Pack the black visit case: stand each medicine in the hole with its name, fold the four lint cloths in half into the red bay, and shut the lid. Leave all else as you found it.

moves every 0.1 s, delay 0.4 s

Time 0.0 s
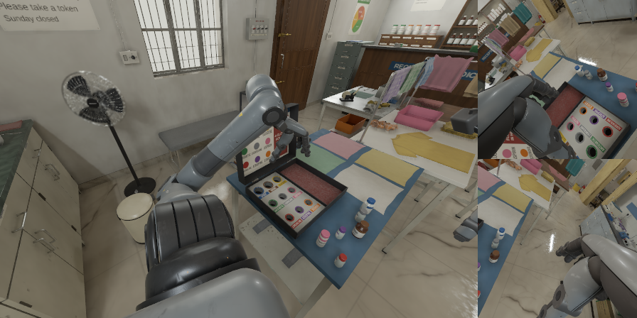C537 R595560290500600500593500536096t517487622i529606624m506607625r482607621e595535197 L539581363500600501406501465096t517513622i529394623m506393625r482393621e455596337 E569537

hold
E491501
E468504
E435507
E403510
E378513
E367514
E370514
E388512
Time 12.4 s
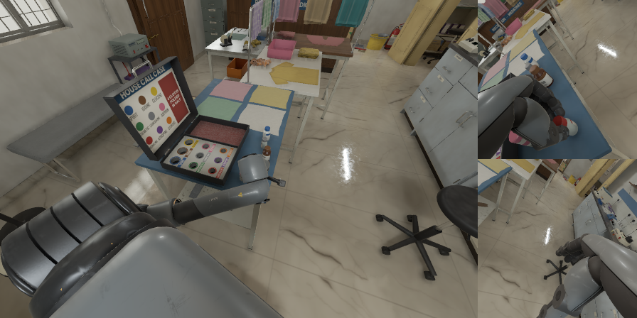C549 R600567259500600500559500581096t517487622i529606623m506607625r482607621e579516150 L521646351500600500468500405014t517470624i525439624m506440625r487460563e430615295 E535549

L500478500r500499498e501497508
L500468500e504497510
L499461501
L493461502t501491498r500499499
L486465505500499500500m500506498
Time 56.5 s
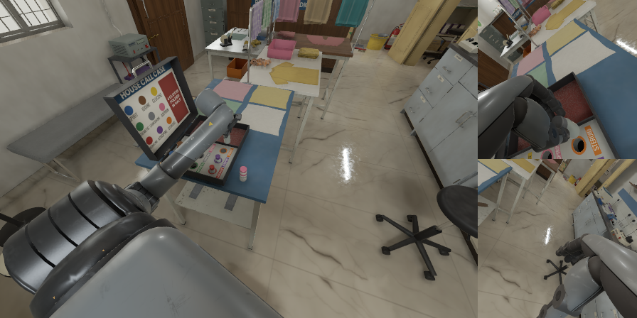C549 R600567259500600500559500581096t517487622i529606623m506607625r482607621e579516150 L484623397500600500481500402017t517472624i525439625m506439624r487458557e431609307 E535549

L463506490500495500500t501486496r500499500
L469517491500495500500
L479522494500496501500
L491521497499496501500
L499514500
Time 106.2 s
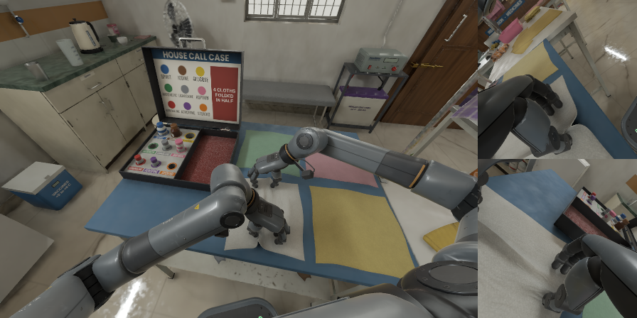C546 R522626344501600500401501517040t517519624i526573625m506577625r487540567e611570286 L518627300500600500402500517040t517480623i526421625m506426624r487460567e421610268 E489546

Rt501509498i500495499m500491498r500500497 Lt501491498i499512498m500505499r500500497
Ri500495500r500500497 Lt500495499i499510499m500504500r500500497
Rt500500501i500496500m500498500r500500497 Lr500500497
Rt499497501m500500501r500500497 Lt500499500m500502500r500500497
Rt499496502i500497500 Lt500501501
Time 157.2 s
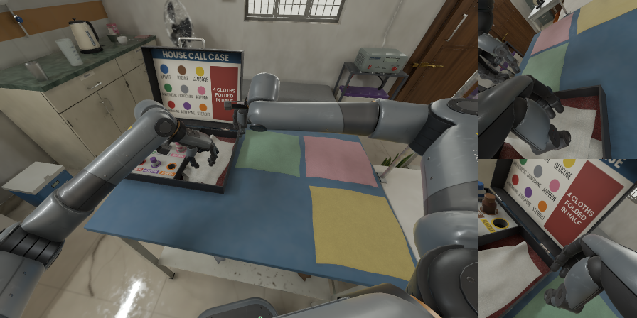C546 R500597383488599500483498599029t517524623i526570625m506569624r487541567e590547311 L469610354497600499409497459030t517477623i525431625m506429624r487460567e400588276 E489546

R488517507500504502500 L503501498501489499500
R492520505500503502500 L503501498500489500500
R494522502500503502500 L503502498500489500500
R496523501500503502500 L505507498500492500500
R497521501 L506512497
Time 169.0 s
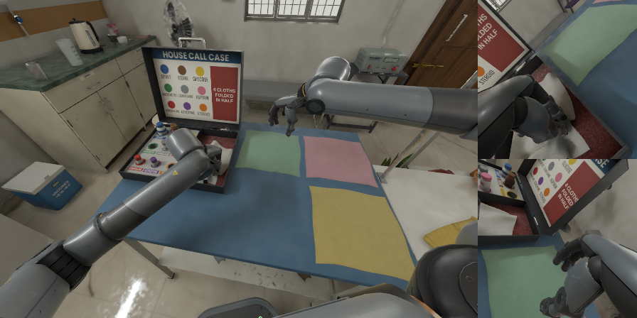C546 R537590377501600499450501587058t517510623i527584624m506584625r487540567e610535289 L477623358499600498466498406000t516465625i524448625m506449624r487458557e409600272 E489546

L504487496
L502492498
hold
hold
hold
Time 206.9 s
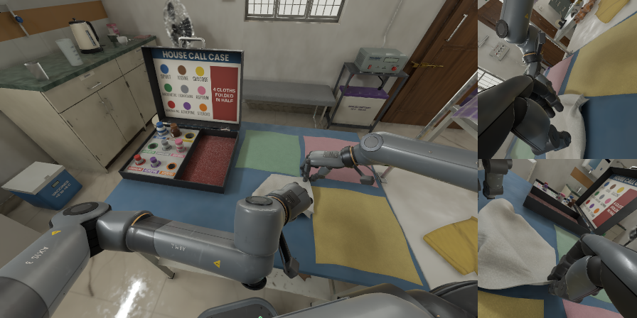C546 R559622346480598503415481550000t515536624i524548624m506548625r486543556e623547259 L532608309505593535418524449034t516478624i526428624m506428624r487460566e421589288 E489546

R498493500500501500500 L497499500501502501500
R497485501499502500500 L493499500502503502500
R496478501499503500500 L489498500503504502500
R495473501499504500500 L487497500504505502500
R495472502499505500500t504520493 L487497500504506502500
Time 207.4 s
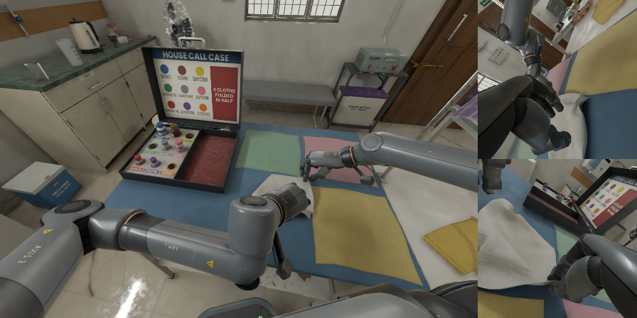C546 R559622346480598503415481550000t515536624i524548624m506548625r486543556e623547259 L531608309506593537416524451034t516478624i526428624m506428624r487460566e419587288 E489546

R494472502499505500500 L487498501504506502500
R494472503499504500500 L487498501504506502500
R494472503499504500500 L487498501504506502500
R493472503500506500500e500495496 L487497502504505502500
R492472504500507500500e500495497 L488497502504505502500
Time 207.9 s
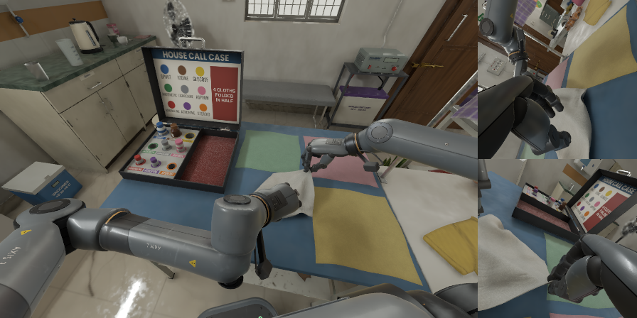C546 R557608347480598503420482557000t515536624i524548624m506548625r486543556e623544256 L525607310506590543411524461034t516478624i526428624m506428624r487460566e412584287 E489546

R492473504500508501500e500498498 L488497503504506502500
R492473505500508501500 L488498504504506503500
R492473505500508500500 L490498505504505503500
R491473505501509500500 L491499506505505502500
R491474505501509500500 L491499506505505502500
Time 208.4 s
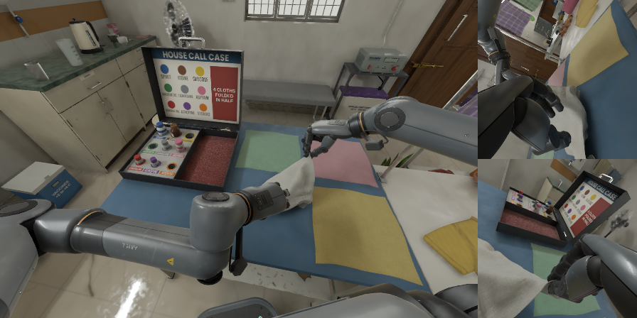C546 R553592349481598504426483565000t515536624i524548624m506548625r486543556e623542254 L518605311507587549406523473034t516478624i526428624m506428624r487460566e403579284 E489546

R491473505501508500500 L491499506505504503500
R491473506501508501500 L492498506506504503500
R491474507500509501500 L493499507506504502500
R491474507500510501500 L493499508505504502500
R491474508501511502500 L493499509505504503500
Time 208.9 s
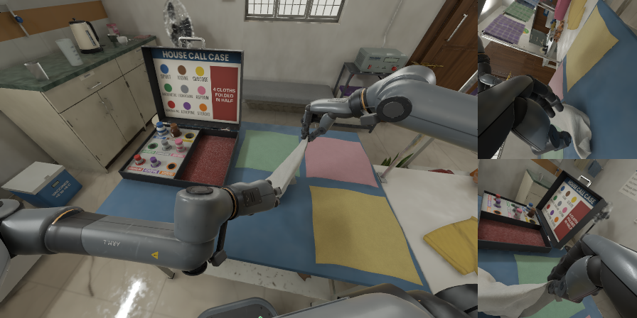C546 R549577352481598508439482577000t515536624i524548624m506548625r486543556e623540255 L512604314508582556403520485034t516478624i526428624m506428624r487460566e395574280 E489546

R492475510501511502500 L493499509506504503500
R492475511501512503500 L493499509506504502500
R491475512500513503500 L493499510505504502500
R491476512500513503500 L494499510505504503500
R492476513501513504500 L493499510506504503500
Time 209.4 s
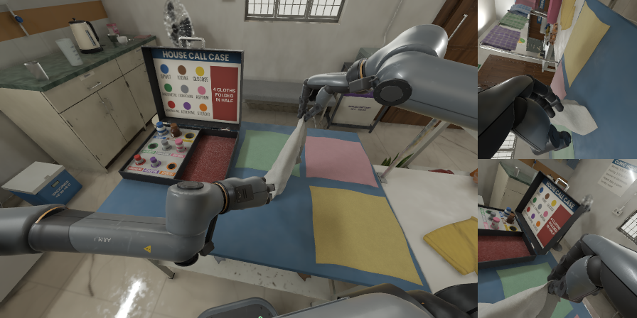C546 R544563356481597512455480587000t515536624i524548624m506548625r486543556e621535259 L508603319509576564401516495034t516478624i526428624m506428624r487460566e392570278 E489546

R493478512501513504500 L493499509506504502500
R494483509501510502500 L495499506504503502500
R495488506501506501500 L497500504502502501500
R498494503500503501500 L499500502
hold
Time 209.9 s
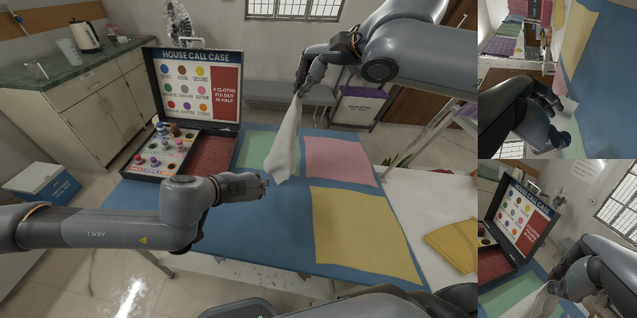C546 R539549363478596518479477595000t515536624i524548624m506547625r486543556e616527264 L505602325511569571401511504034t516478624i526428624m506428624r487460566e388566276 E489546

hold
hold
hold
hold
hold
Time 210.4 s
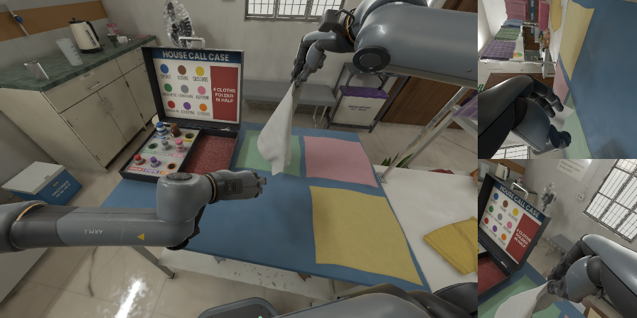C546 R538545365478595520487477596000t515536624i524548624m506547625r486543556e613522267 L503602326512567573401510507034t516478624i526428624m506428624r487460566e387565275 E489546

hold
hold
hold
hold
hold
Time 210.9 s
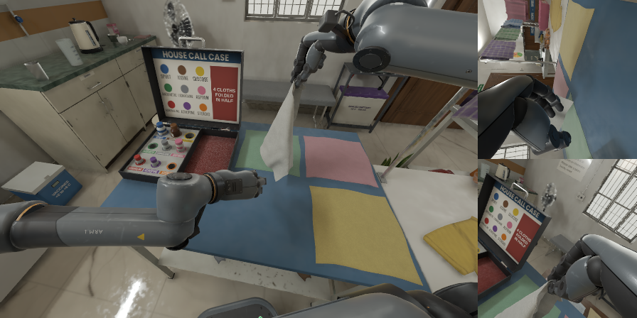C546 R538545365478595520487476596000t515536624i524548624m506547625r486543556e614522267 L503602326512567573401510507034t516478624i526428624m506428624r487460566e387565275 E489546

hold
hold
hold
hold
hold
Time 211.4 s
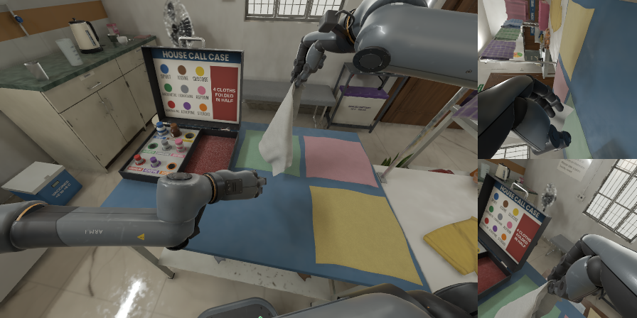C546 R538545365478595520487476596000t515536624i524548624m506547625r486543556e614522267 L503602326512567573401510507034t516478624i526428624m506428624r487460566e387565275 E489546

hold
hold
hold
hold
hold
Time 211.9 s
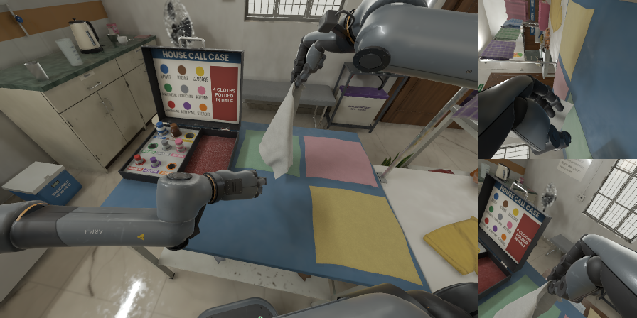C546 R538545365478595520487476596000t515536624i524548624m506547625r486543556e614522267 L503602326512567573401510507034t516478624i526428624m506428624r487460566e387565275 E489546

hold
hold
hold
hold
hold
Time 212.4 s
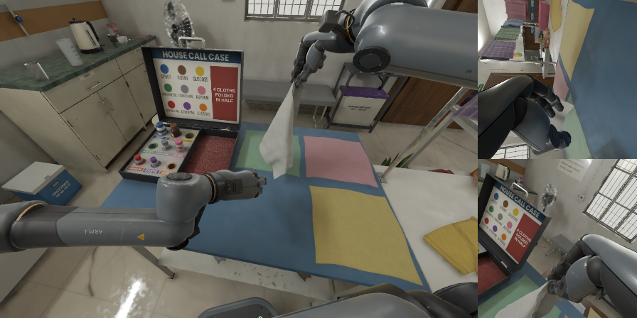C546 R538545365478595520487476596000t515536624i524548624m506547625r486543556e614522267 L503602326512567573401510507034t516478624i526428624m506428624r487460566e387565275 E489546

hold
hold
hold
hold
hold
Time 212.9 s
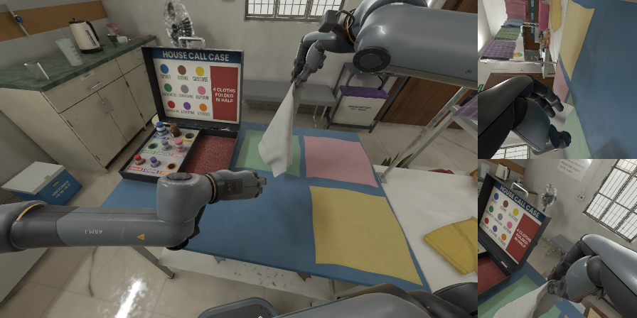C546 R538545365478595520487476596000t515536624i524548624m506547625r486543556e614522267 L503602326512567573401510507034t516478624i526428624m506428624r487460566e387565275 E489546

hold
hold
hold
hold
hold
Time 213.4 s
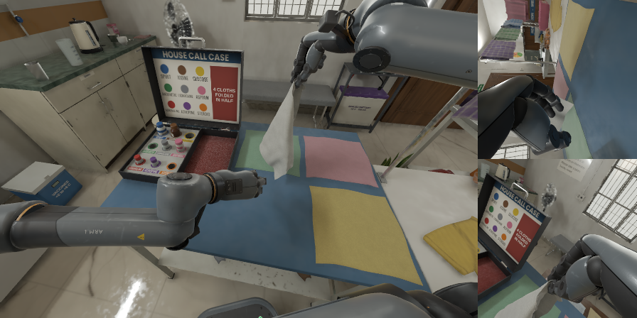C546 R538545365478595520487476596000t515536624i524548624m506547625r486543556e614522267 L503602326512567573401510507034t516478624i526428624m506428624r487460566e387565275 E489546

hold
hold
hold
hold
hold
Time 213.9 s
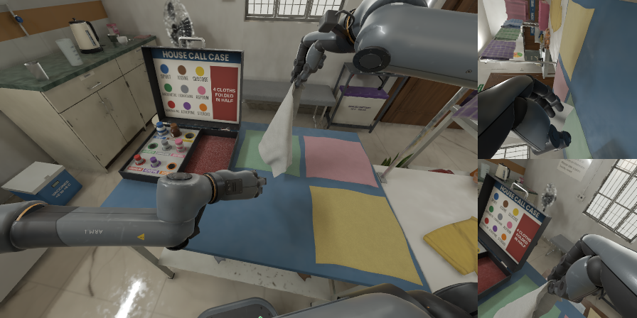C546 R538545365478595520487476596000t515536624i524548624m506547625r486543556e614522267 L503602326512567573401510507034t516478624i526428624m506428624r487460566e387565275 E489546

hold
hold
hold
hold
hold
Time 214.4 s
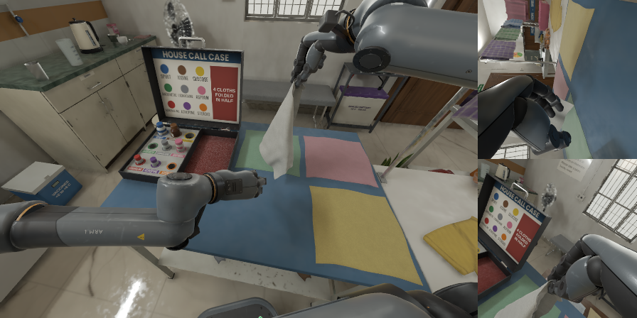C546 R538545365478595520487476596000t515536624i524548624m506547625r486543556e614522267 L503602326512567573401510507034t516478624i526428624m506428624r487460566e387565275 E489546

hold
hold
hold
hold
R500499501501499497500
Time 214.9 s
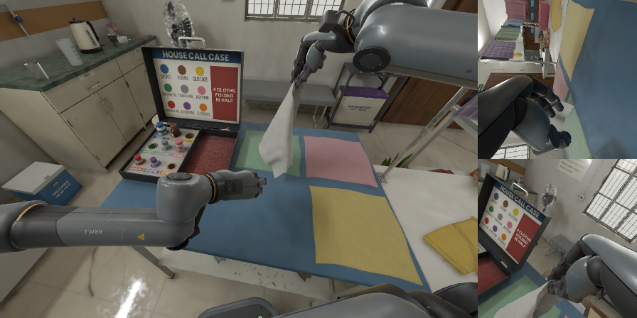C546 R538545365478595520487476596000t515536624i524548624m506547625r486543556e614522267 L503602326512567573401510507034t516478624i526428624m506428624r487460566e387565275 E489546

R501499503503497494500
R501499504504495492500
R501500504505495490500
R501500504505495489500
R501499504505494489500
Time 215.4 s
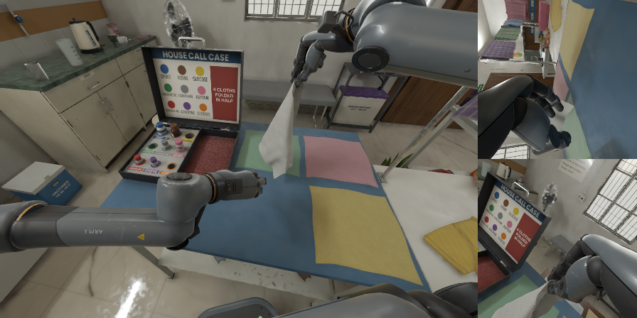C546 R538545366481596521485476596000t515536624i524548624m506547625r486543556e613522267 L503602326512567573401510507034t516478624i526428624m506428624r487460566e387565275 E489546

R502499504505494489500
R502500504505495489500
R501499504505495489500
R501499504505494489500
R501500505505494489500
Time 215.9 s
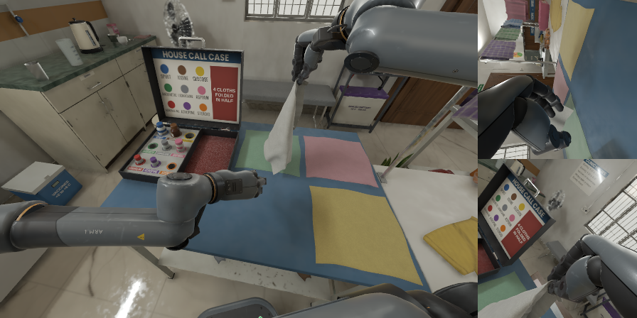C546 R539544368497596529470472591000t515536624i524548624m506547625r486543556e612520268 L503602326512567573401510507034t516478624i526428624m506428624r487460566e387565275 E489546

R502500504505494489500
R502500504505494489500
R501500504505495490500
R501500504505495490500e500502503
R502500504505494489500
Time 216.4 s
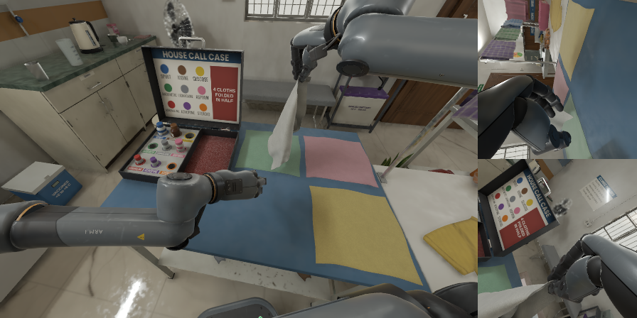C546 R541544371514591538454472584000t515536624i524548624m506547625r486543556e610518269 L503602326512567573401510507034t516478624i526428624m506428624r487460566e387565275 E489546

R503500504505494489500
R502500504506494489500
R501500504506494489500
R501500504505495489500
R502500504505495489500
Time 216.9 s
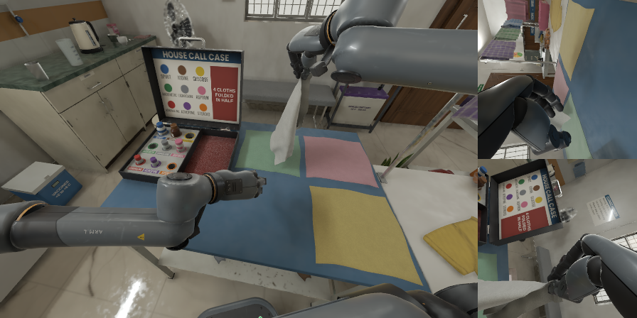C546 R542544374528583548440476576000t515536624i524548624m506547625r486543556e609518271 L503602326512567573401510507034t516478624i526428624m506428624r487460566e387565275 E489546

R502501504505494490500
R502501504505494490500
R503501504505494489500
R503501504505494489500
R502500504505495489500
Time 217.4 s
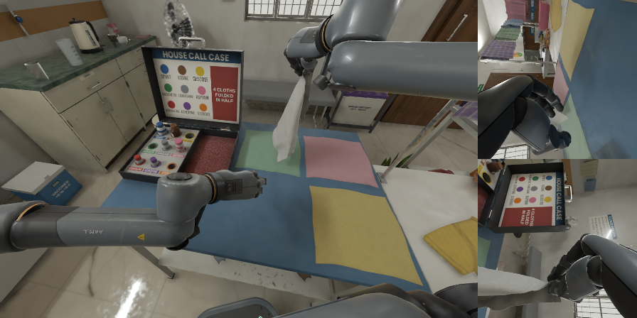C546 R544543377539570559428483567000t515536624i524548624m506547625r486543556e609518271 L503602326512567573401510507034t516478624i526428624m506428624r487460566e387565275 E489546

R502500504505495489500
R502500504505494490500
R502501503504495492500
R502500502502497495500
R501500501501499497500
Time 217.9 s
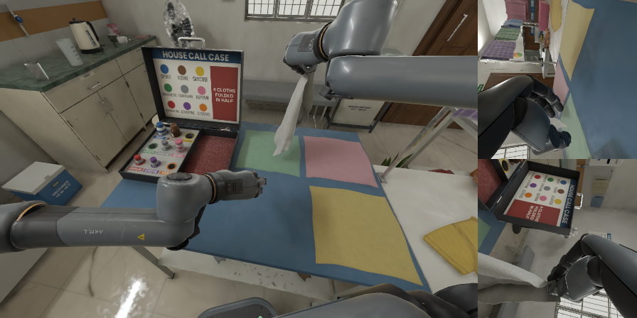C546 R545543380545555570419493558000t515536624i524548624m506547625r486543556e609518271 L503602326512567573401510507034t516478624i526428624m506428624r487460566e387565275 E489546

hold
hold
hold
hold
hold
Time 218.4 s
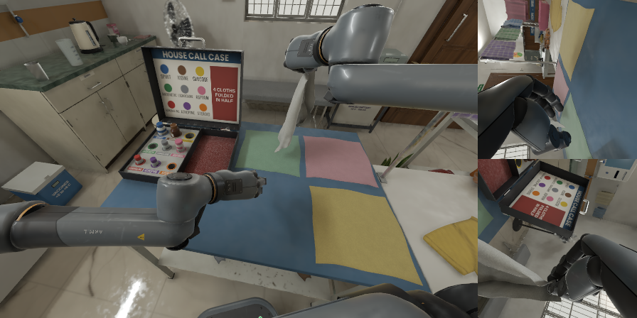C546 R546543381547547575415500553000t515536624i524548624m506547625r486543556e610519271 L503602326512567573401510507034t516478624i526428624m506428624r487460566e387565275 E489546

hold
hold
hold
hold
hold
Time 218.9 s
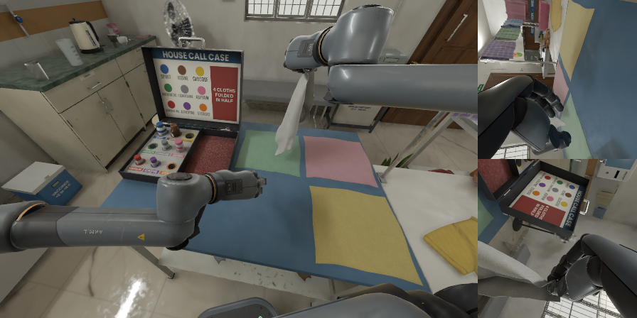C546 R546543381547547575415500553000t515536624i524548624m506547625r486543556e610519271 L503602326512567573401510507034t516478624i526428624m506428624r487460566e387565275 E489546

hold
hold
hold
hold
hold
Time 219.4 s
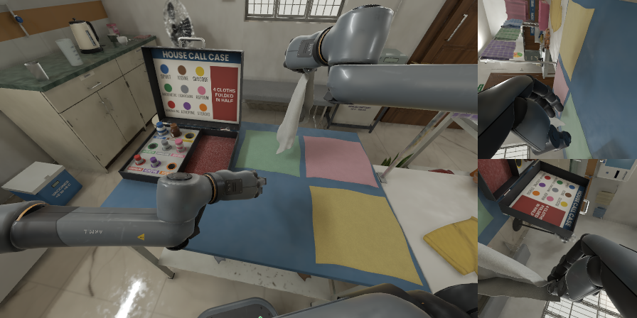C546 R546543381547547575415500553000t515536624i524548624m506547625r486543556e610519271 L503602326512567573401510507034t516478624i526428624m506428624r487460566e387565275 E489546

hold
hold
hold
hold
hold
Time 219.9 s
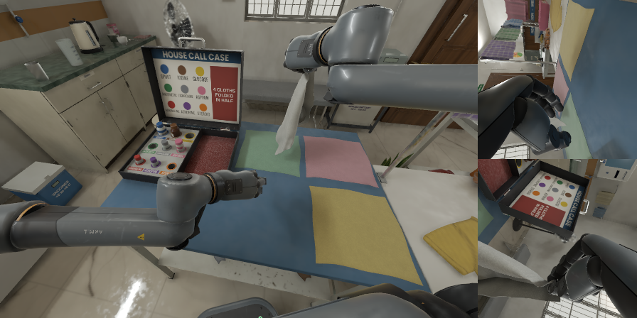C546 R546543381547547575415500553000t515536624i524548624m506547625r486543556e610519271 L503602326512567573401510507034t516478624i526428624m506428624r487460566e387565275 E489546

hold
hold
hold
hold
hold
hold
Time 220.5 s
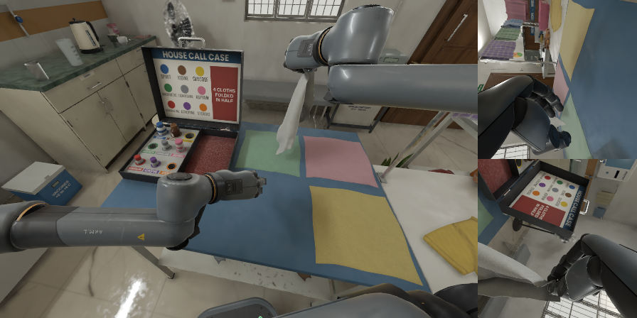C546 R546543381547547575415500553000t515536624i524548624m506547625r486543556e610519271 L503602326512567573401510507034t516478624i526428624m506428624r487460566e387565275 E489546

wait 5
R505499498
R511499496
R516499494500501501500
R519499493499501501500
R520499493
R519499494499501500500
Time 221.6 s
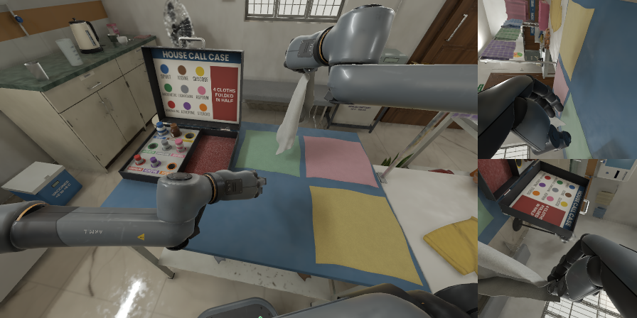C546 R547543381547547575415500553000t515536624i524548624m506547625r486543556e610520271 L503602326512567573401510507034t516478624i526428624m506428624r487460566e387565275 E489546

R515499495
R510499497
R505499499
hold
hold
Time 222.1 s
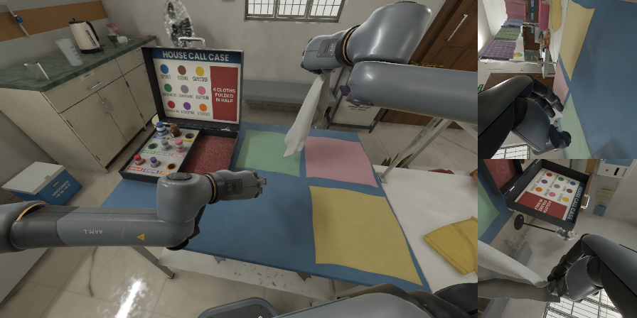C546 R557543377547548574416500554000t515536624i524548624m506547625r486543556e616527265 L503602326512567573401510507034t516478624i526428624m506428624r487460566e387565275 E489546

hold
hold
hold
hold
hold
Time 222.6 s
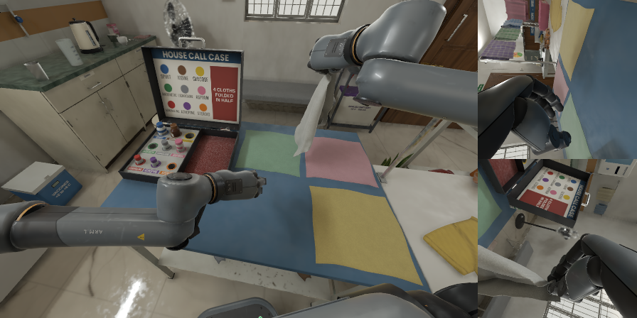C546 R560543376547549574416500554000t515536624i524548624m506547625r486543556e618529264 L503602326512567573401510507034t516478624i526428624m506428624r487460566e387565275 E489546

hold
Re502505502
hold
R500498500
Re502508503
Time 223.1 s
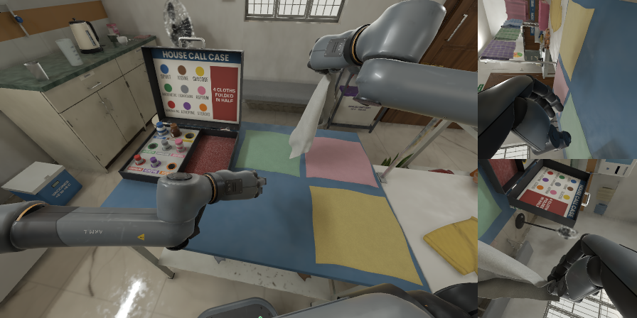C546 R560543376547549573416500554000t515536624i524548624m506547625r486543556e618529264 L503602326512567573401510507034t516478624i526428624m506428624r487460566e387565275 E489546

hold
Re502511506
R501500499500501500500e503517508
Re503521510
Re502525512
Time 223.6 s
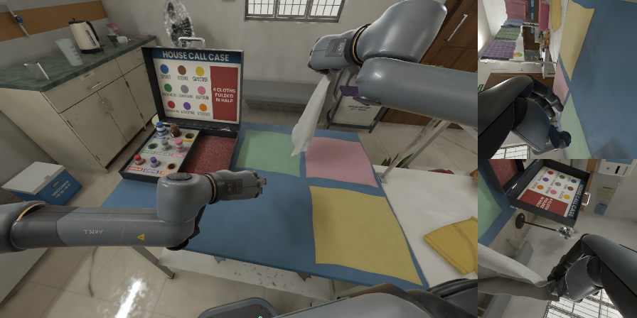C546 R560543376547549573416500554000t515536624i524548624m506547625r486543556e619532265 L503602326512567573401510507034t516478624i526428624m506428624r487460566e387565275 E489546

R500499500e500532516
R500499500501500500500e498537517
Re495537518
R500499500e491540520
Re490532517
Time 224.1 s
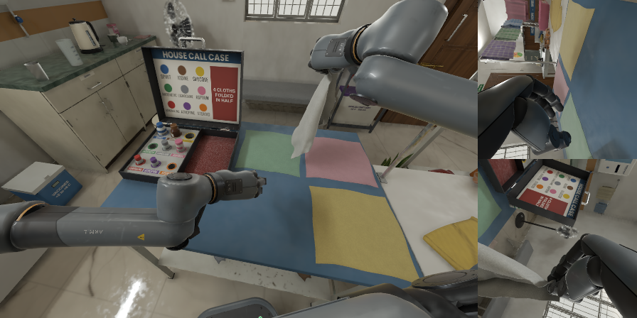C546 R560543376548549573416500554000t515536624i524548624m506547625r486543556e620542269 L503602326512567573401510507034t516478624i526428624m506428624r487460566e387565275 E489546

hold
hold
hold
hold
hold
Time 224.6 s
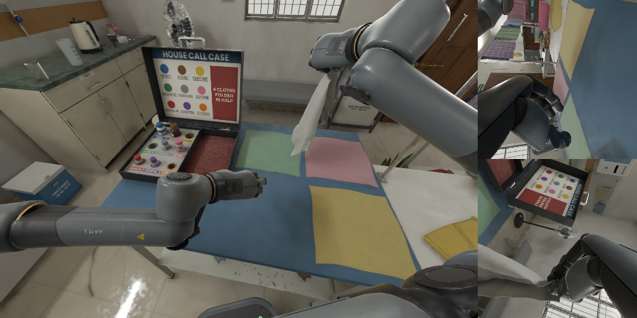C546 R560543376547549574416500554000t515536624i524548624m506547625r486543556e616562279 L503602326512567573401510507034t516478624i526428624m506428624r487460566e387565275 E489546

hold
hold
hold
hold
hold
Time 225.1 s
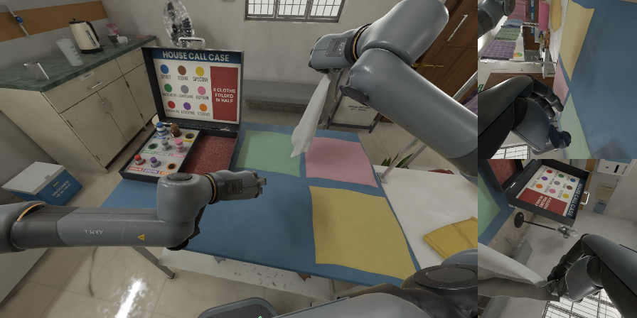C546 R560543376547548573416500554000t515536624i524548624m506547625r486543556e616563279 L503602326512567573401510507034t516478624i526428624m506428624r487460566e387565275 E489546

R494500499500501500500 L506498499502498501500
R488499499499503501500 L513495499504495503500
R484499498499504501500 L519494499506492504500e525509524
R481499498499505501500 L522493498507490504500
R480498498499505501500 L524492499507490504500
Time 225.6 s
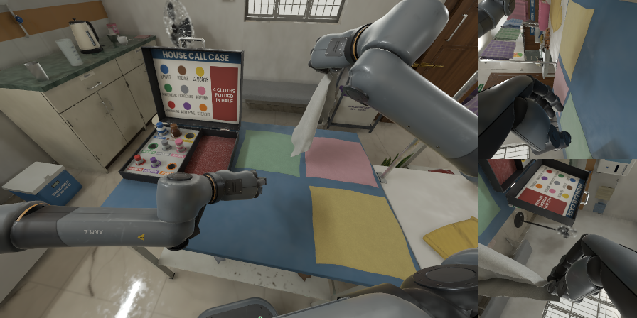C546 R560543376548549573416500555000t515536624i524548624m506547625r486543556e616562279 L504602326511567573401510506034t516478624i526428624m506428624r487460566e387565275 E489546

R479498497499505501500 L524492501507490505500
R479499497499505501500 L524494504507490505500
R479499498499505502500 L523495507508490504500
R478499498499505502500 L520496509508490504500
R478499497499504501500 L518497511508491504500
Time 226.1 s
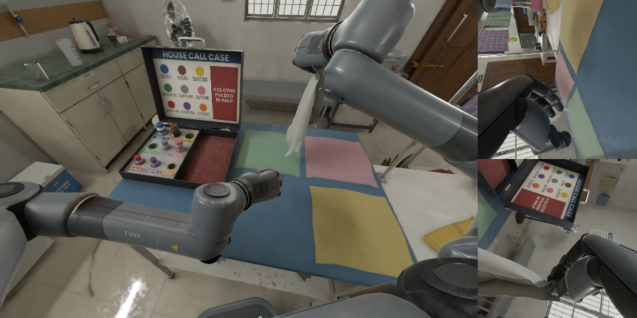C546 R550542375553551568421500562000t515536624i524548624m506547625r486543556e613557287 L515598326494558581401503490034t516478624i526428624m506428624r487460566e402570287 E489546

R478498497499504501500 L518498514508491503500
R479498498499505501500 L518498517508491503500
R479499498499505501500 L518498519508491503500e535494507
R478499497499505501500 L519498519509491504500e536494505
R478498497499505501500 L519498519509491504500e536497502
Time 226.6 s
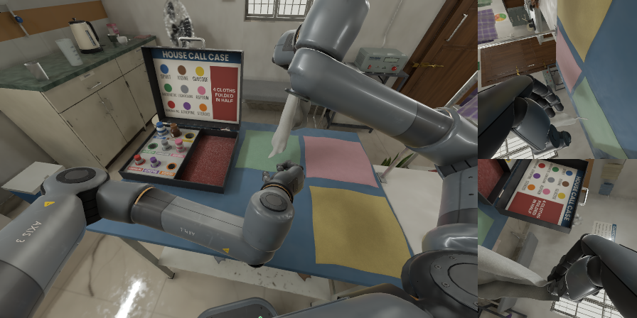C546 R538542373558553562428499569000t515536624i524548624m506547625r486543556e603557300 L526595331474545585404498472034t516478624i526428624m506428624r487460566e425572297 E489546

R479498497499505501500 L518498519508491503500
R479499497499505501500 L518498519508491503500
R480499498499505501500 L518499518508491503500e535492497
R484499499499504501500 L514499514506493503500e528487498
R490499499 L509499509504496502500e518488499
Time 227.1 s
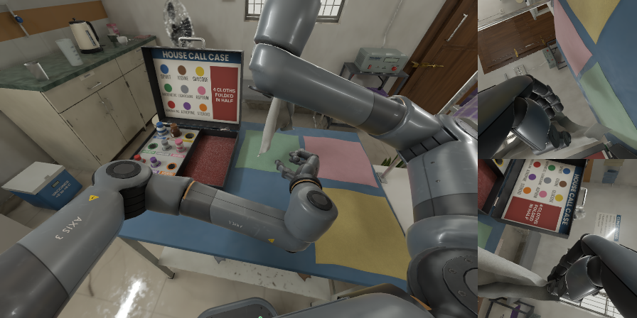C546 R526541372563556554435500576000t515536624i524548624m506547625r486543556e590555311 L535593341455529585411498454034t516478624i526428624m506428624r487460566e445571300 E489546

R495499499500501500500 L504499504
R498499499
hold
hold
hold
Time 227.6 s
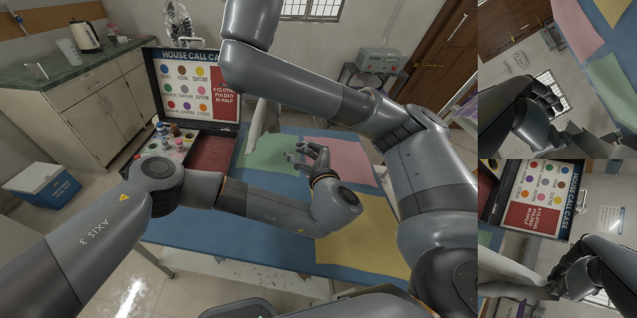C546 R518541371566557549440500580000t515536624i524548624m506547625r486543556e579553317 L542592349443517580418500442034t516478624i526428624m506428624r487460566e462566298 E489546

hold
L500500500
hold
hold
hold
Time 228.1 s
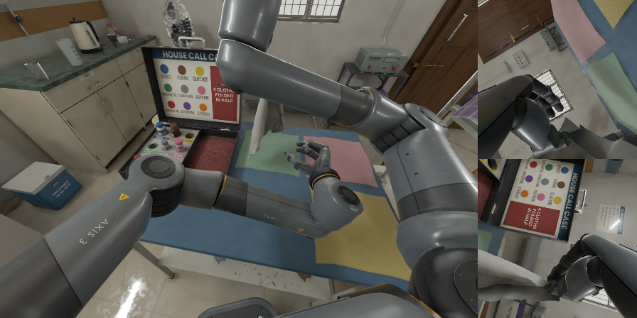C546 R518541371566557549441500581000t515536624i524548624m506547625r486543556e578553317 L542592349443517581418500443034t516478624i526428624m506428624r487460566e462566298 E489546

hold
hold
hold
hold
hold
